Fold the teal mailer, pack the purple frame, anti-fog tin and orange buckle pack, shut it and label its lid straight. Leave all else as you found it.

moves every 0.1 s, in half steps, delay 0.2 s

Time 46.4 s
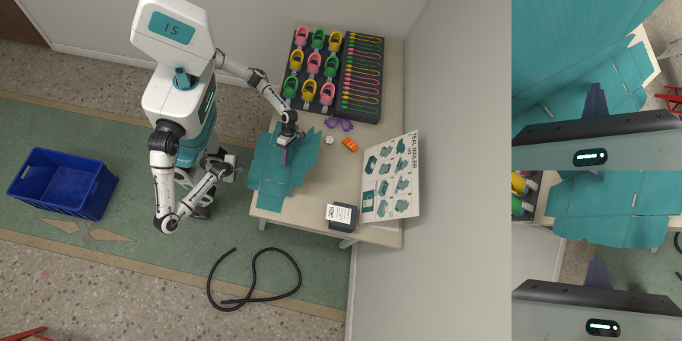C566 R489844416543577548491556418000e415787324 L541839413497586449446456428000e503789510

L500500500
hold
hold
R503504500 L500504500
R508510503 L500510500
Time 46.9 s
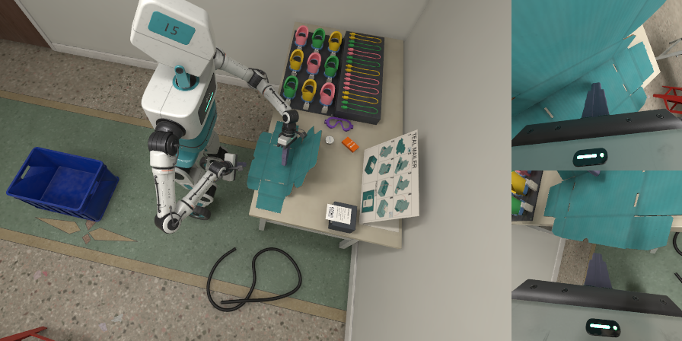C566 R489844416543577548491556418000e415788324 L541839413496586449447455428000e503789510

R516518504 L500516500
R520522506 L500518500
R521524507499502499500 L499516499
R521524507 L500516497
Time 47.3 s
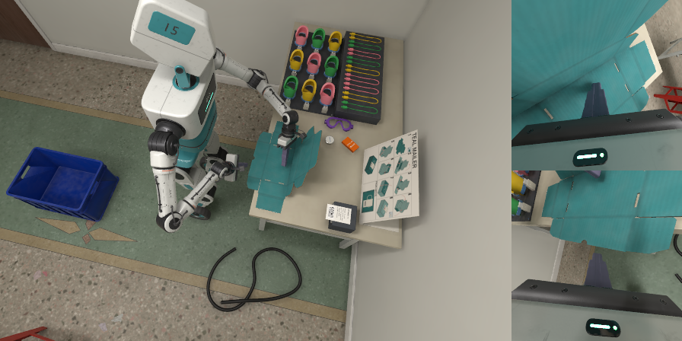C566 R492848417543577548491556418000e417790326 L541842413496586449447455428000e502790510

R518522504 L501516499
R517516503 L500516500500502500500
R513504501 L500514500
R511490500
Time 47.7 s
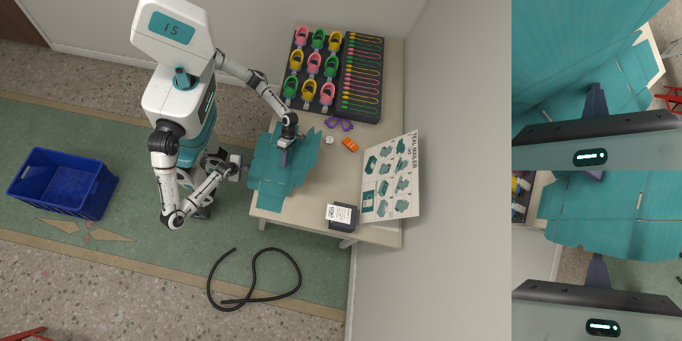C566 R496853418544577547491556417000e419793329 L541844413496586449446455429000e502790509

R511476497
R510466496
R516460496 L499512501
R518460496
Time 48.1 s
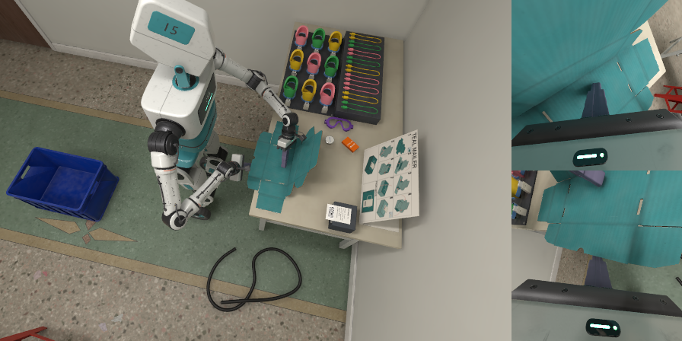C566 R498848418543577547491555417000e421792328 L541844413496586449446455429000e502790509

R524460496
R531464494
R538466493
R541470490
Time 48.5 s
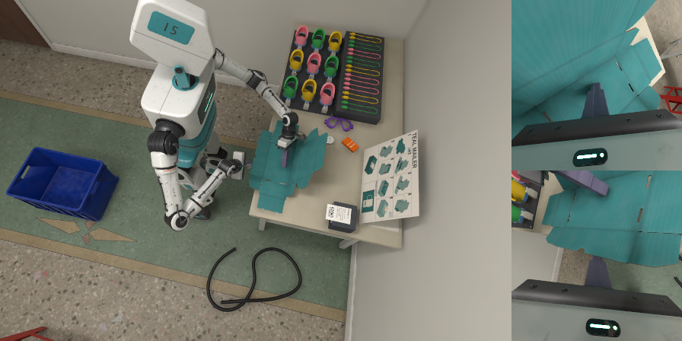C566 R501841417543577547491555417000e425791327 L542844413497586448446455429000e502790509

R540472492
R540472492
R540474492
R540478492
